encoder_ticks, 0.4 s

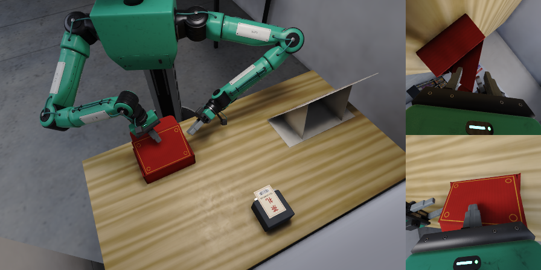R joints 61 17 -66 111 61 -89 54, 502 72 959, 15 37 -92, 50 -83 -26, 0. L joints 70 78 -118 134 113 23 73, 439 206 913, 67 -69 -28, 59 27 76, 52. Torso joints 640. Base. Camera 1037 275 1777, -56 -1 -83, 2 100 -3
2742,2240,1295,3314,2745,1033,2666,0,2850,2939,710,3576,3338,2310,2879,52,640,0,0,2048

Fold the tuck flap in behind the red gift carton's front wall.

2776,2295,1272,3305,2698,989,2641,0,2850,2938,709,3576,3341,2311,2875,52,640,0,0,2048
